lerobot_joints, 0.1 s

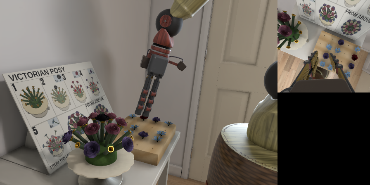R joints 11 -18 36 120 7 29 -28, 435 -59 162, 22 2 -98, 20 -98 3, 42. Torso joints 132. Base. Camera 368 641 390, 11 -96 -25, -99 -14 7
{"j1.pos": 10.6, "j2.pos": -17.7, "j3.pos": 36.4, "j4.pos": 119.7, "j5.pos": 6.7, "j6.pos": 29.5, "j7.pos": -28.1, "grip.pos": 32, "t1.pos": 132.1, "forward.pos": 0.0, "left.pos": 0.0, "turn_left.pos": 0.0}

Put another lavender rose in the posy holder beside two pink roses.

{"j1.pos": 14.4, "j2.pos": -19.1, "j3.pos": 42.6, "j4.pos": 121.9, "j5.pos": 17.5, "j6.pos": 19.5, "j7.pos": -38.4, "grip.pos": 32, "t1.pos": 132.1, "forward.pos": 0.0, "left.pos": -0.1, "turn_left.pos": 0.0}
